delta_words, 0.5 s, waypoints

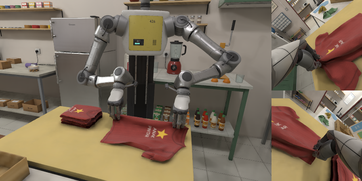R -89 411 808, 0 100 0, -27 0 -96, 0, tips 17 41 135, 26 55 136, 5 54 136, -11 51 132. L 205 408 727, 0 100 0, 27 0 96, 2, tips 16 -37 135, 26 -54 136, 6 -56 136, -11 -53 132. Base. Camera 472, 1 31 95, 100 -2 0

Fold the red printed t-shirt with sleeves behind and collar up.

R left 12 up 38 near 20 tipaway 0t504534483i494479490m500490494r500500500 L left 5 up 41 near 22 tipaway 0 close 2t505463483i494520490m500511495r500501500 B500500500
